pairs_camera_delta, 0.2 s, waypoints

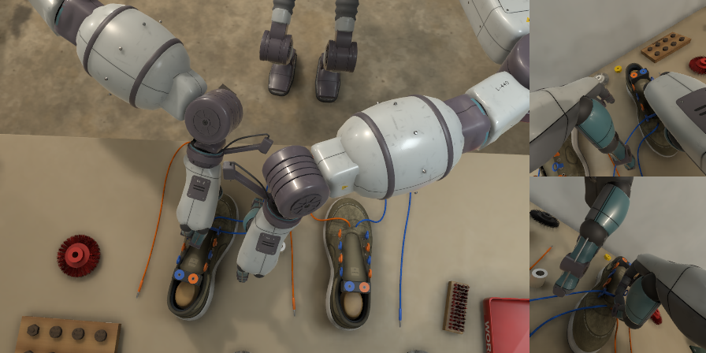R -129 100 948, -15 45 88, -27 84 -47, 0, tips 24 48 134, 28 64 136, 9 55 79. L -27 124 911, -13 3 99, 20 -98 6, 86, tips 22 14 152, 22 -130 153, 8 -54 93. Base. Camera 1023, -1 -27 -96

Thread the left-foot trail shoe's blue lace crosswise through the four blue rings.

R: grip=+1 thumb thumb_x=+1 thumb_y=+10 thumb_z=-5 index index_x=+1 index_y=-9 index_z=-6 middle middle_x=+0 middle_y=+0 middle_z=+0 | L: position x=+0 y=+0 z=+0 grip=-1 thumb thumb_x=+0 thumb_y=+0 thumb_z=+0 index index_x=+0 index_y=+0 index_z=+0 middle middle_x=+0 middle_y=+0 middle_z=+0 | base forward=+0 left=+0 turn_left=+0.0
